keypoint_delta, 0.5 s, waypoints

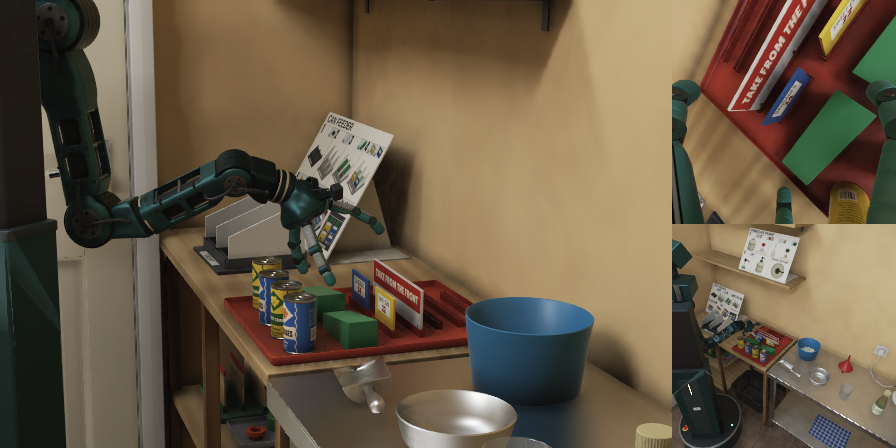R 6 493 1922, 52 85 6, -79 51 -33, 148, tips 0 -93 147, 80 46 148, -79 46 148. Base. Camera 587, 0 22 98, 100 -1 0

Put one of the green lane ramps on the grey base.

R499534501501499499501499498t500499500i499500501m501500501 B500500500
